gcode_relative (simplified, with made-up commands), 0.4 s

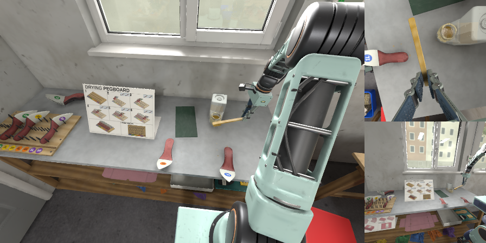R 555 -128 201, 4 8 -100, 99 10 5, 13. Base. Head 6 49. Camera -2 143 763, 66 7 -75, 10 -99 0

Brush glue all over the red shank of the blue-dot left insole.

G91 G1 X62.1 Y34.5 Z50.4 A-6.7 B1.0 C1.2 S9.2
